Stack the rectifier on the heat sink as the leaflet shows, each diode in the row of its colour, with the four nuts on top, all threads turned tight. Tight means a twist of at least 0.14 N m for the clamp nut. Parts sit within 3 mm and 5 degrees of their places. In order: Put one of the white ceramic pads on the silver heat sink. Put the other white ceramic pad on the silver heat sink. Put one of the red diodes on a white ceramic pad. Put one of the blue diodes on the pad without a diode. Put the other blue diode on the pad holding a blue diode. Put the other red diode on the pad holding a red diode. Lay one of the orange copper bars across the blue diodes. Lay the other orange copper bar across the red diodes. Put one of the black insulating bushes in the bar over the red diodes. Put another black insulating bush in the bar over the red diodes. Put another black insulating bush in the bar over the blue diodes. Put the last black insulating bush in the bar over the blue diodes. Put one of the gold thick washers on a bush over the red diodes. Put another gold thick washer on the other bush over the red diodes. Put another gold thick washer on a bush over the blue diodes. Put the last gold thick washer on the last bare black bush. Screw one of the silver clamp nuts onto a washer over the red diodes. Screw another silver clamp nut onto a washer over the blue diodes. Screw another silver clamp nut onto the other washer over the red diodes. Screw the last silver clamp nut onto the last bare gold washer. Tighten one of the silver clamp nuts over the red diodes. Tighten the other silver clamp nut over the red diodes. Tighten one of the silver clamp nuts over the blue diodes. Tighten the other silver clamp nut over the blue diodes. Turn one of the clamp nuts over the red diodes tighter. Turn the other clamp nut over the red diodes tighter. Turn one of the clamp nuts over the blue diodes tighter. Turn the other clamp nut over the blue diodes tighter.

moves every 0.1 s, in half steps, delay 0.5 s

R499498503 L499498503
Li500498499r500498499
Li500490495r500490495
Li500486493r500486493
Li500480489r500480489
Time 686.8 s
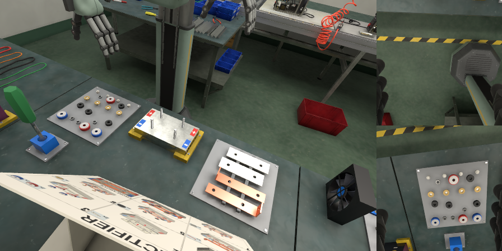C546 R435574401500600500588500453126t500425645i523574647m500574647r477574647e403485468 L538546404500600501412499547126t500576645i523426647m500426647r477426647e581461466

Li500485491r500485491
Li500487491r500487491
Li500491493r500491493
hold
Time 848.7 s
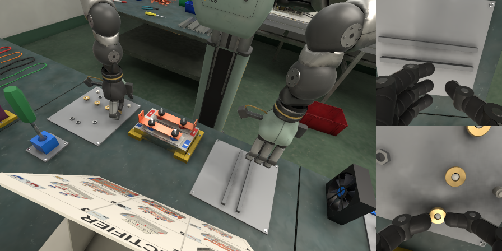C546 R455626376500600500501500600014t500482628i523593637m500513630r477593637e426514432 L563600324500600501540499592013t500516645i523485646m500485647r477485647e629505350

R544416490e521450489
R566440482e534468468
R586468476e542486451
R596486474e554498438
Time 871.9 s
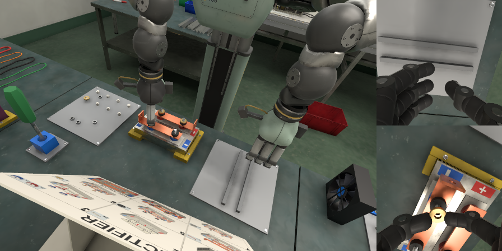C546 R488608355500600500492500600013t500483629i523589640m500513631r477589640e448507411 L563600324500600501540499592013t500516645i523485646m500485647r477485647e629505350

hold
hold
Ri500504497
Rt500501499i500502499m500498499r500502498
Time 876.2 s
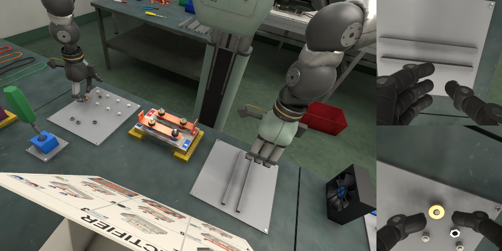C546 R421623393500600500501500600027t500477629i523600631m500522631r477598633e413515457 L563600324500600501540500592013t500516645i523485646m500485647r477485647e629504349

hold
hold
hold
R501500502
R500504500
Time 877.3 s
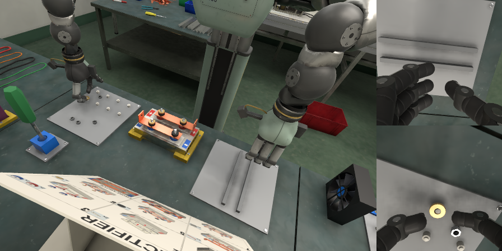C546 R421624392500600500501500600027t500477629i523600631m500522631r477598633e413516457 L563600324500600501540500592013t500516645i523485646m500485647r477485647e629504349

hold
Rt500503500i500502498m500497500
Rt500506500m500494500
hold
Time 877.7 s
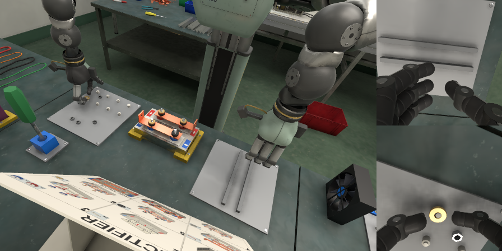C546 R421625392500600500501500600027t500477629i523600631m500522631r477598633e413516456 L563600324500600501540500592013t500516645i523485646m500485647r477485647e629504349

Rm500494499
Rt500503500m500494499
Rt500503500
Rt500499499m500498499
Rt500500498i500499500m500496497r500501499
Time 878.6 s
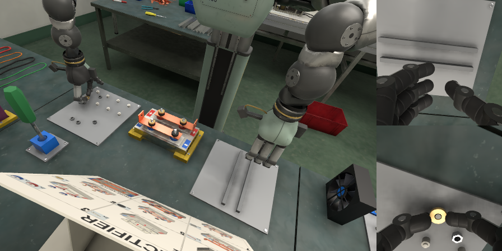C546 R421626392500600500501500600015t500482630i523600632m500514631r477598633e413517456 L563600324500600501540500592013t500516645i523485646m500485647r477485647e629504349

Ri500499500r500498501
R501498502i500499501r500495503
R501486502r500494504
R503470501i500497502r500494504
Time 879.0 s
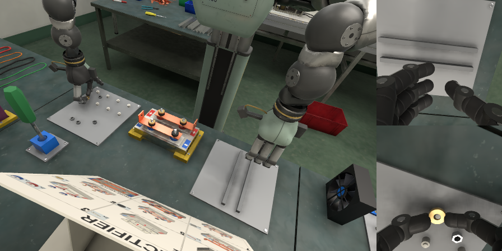C546 R421626392500600500501500600014t500482628i523594636m500513630r477596635e413517456 L563600324500600501540500592013t500516645i523485646m500485647r477485647e629504349

R507444497t500503499i500499501m500495498
R515422494
R529412487i500499500
R545416478i500500499
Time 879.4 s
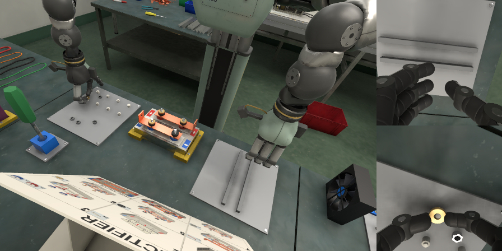C546 R421626392500600500501500600013t500482629i523594637m500513630r477593637e413517456 L563600324500600501540500592013t500516645i523485646m500485647r477485647e629504349

R566444465e520470456
R584472457i500496502e529478435
R592488452e532488428
R594496451e537496423
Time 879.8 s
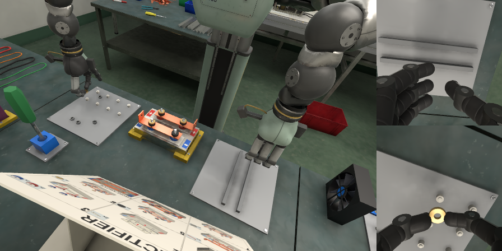C546 R423615391500600499501501600013t500482629i523593637m500513631r477587641e413512458 L563600324500600501540499592013t500516645i523485646m500485647r477485647e629504349

R591500454e541498424
R593498454
R595498453
R593500454
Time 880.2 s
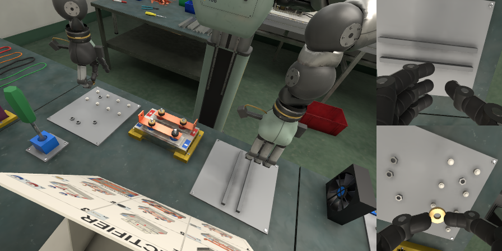C546 R434602385500600499501501600013t500482629i523592637m500513631r477587641e417505451 L563600324500600501540500592013t500516645i523485646m500485647r477485647e629505350

R594498451e564498427
R593498454e576484428
R591498454e576490435
R591498454e576502439
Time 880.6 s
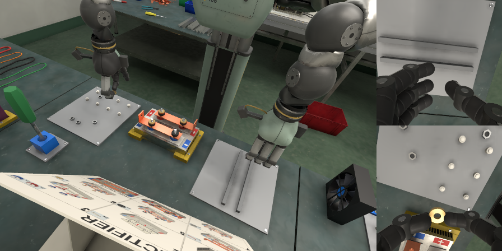C546 R454602374500600500501500600013t500482629i523588640m500513631r477587641e426504435 L563600324500600501540499592013t500516645i523485646m500485647r477485647e629505350

R591498454
R589500453
R579508460
R565514468
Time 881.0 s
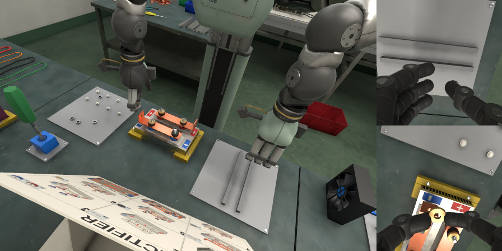C546 R478602362500600500501500600013t500482629i523588640m500513631r477587641e440503419 L563600324500600501540499592013t500516645i523485646m500485647r477485647e629505350

R537522484
R510524498
R496514502
hold
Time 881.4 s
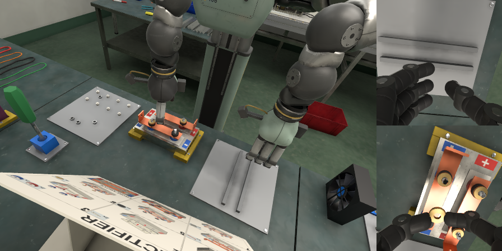C546 R498602351500600500501500600013t500482629i523588640m500513631r477587641e457504407 L563600324500600501540500592013t500516645i523485646m500485647r477485647e629505350

hold
hold
hold
hold
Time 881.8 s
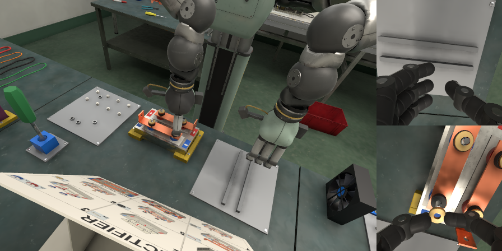C546 R508606346500600500501500600013t500482629i523588640m500513631r477587641e466508402 L564600323500600501540500592013t500516645i523485646m500485647r477485647e629505349

R496498506
hold
hold
R499498503
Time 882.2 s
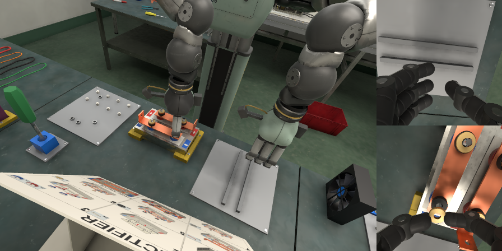C546 R507607346500600500501500600013t500482629i523588640m500513631r477587641e465508402 L563600324500600501540500592013t500516645i523485646m500485647r477485647e629505350

hold
hold
R500500504
R500504504
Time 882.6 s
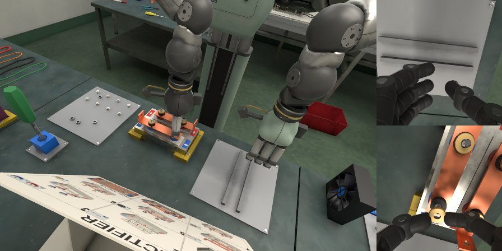C546 R507607346500600500501500600013t500482629i523588640m500513631r477587641e465508402 L563600324500600501540499592013t500516645i523485646m500485647r477485647e629505350

R500506504
R501508502
R501508502
R499506503
R499506503
R499508503
R499508503
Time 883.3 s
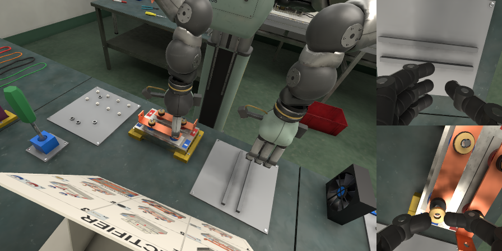C546 R507608346500600500501500600013t500482629i523588640m500513631r477587641e465509402 L563600324500600501540500592013t500516645i523485646m500485647r477485647e629505350

R500508504
hold
hold
R499500503
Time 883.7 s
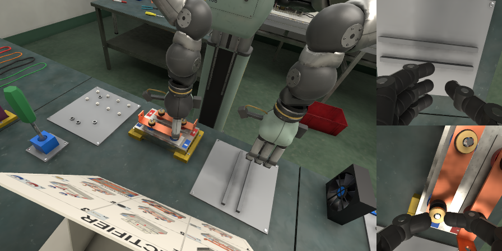C546 R507610346500600500501500600013t500482629i523588640m500513631r477587641e465510401 L563600324500600501540499592013t500516645i523485646m500485647r477485647e629505350

hold
Ri500499501m500496498
Rt500501499m500498499
Rt500499500i500500499m500499500
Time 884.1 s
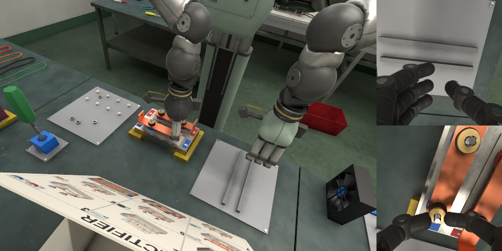C546 R507612346500600500501500600013t500482629i523588640m500513631r477587641e465511401 L563600324500600501540500592013t500516645i523485646m500485647r477485647e629505350

Ri500500499m500501500
Rt500499500
Rt500498500i500501500m500502500
Rt500498500m500503500
Rt500497500
Rt500499500i500506496m500503500r500507495
Rt500501500i500510493r500511492
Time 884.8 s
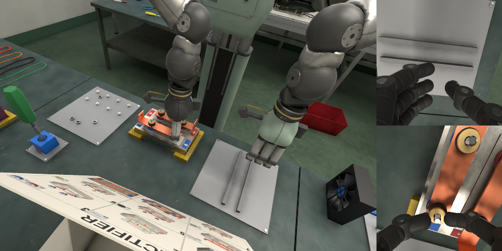C546 R507612346500600500501500600014t500481629i523587640m500513631r477587641e465511401 L563600324500600501540499592013t500516645i523485646m500485647r477485647e629505350

Ri500512492r500512491
R499494503i500509493r500509493
R499486503i500505496r500506495
R497470503r500504497
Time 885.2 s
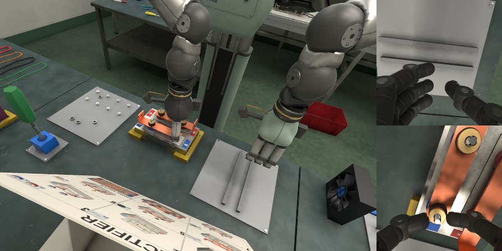C546 R507612346500600500501500600019t500479629i523588640m500516631r477587641e465511401 L563600324500600501540499592013t500516645i523485646m500485647r477485647e629505350

R495452504i500504496
R466454508500498500500t500499500i500504496m500501500
R426472516500496500500
R400490521500496500500e441484534
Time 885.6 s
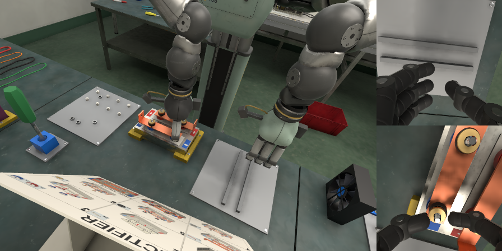C546 R507611346500600500501500600020t500480629i523601631m500517631r477599632e465511401 L563600324500600501540499592013t500516645i523485646m500485647r477485647e629505350

R394496522500494500500
R394498522500494500500
R397500523500496500500
R397500523500496500500
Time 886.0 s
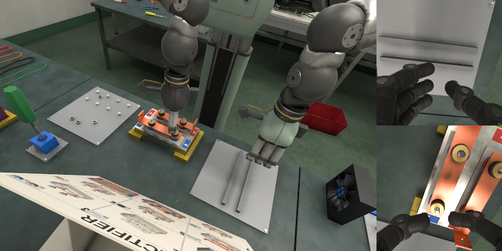C546 R502603347500600500500500600020t500480629i523600632m500518631r477603629e463506403 L564600324499600501540500592013t500516645i523485646m500485647r477485647e629505350

R398500520500496500500
R396500521500496500500
R394500522501494502500
R397500523501494502500e473496529
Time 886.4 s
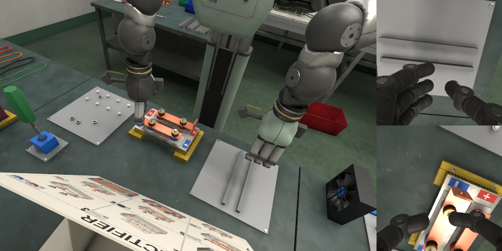C546 R479602351500600500496500600021t500480629i523600632m500518631r477603629e448503412 L563600324500600501540499592013t500516645i523485646m500485647r477485647e629505350

R397502523500496500500e475498528
R404518519500496500500e478514520
R414542517e479542511
R436564514e484556503
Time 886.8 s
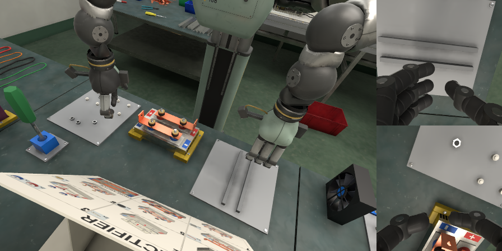C546 R456603356501600500493500600021t500480629i523600632m500518631r477603629e437503422 L563600324500600501540500592013t500516645i523485646m500485647r477485647e629505350

R456578510e493554494
R476566506
R489544505
R494520502
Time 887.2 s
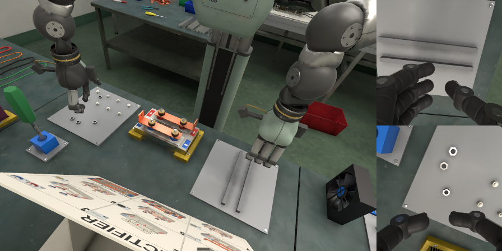C546 R434606360501600500489500599021t500480629i523600632m500518631r477603629e431503429 L563600324500600501540500592013t500516645i523485646m500485647r477485647e629505350

R499508503e502516495
Re499512498
hold
hold
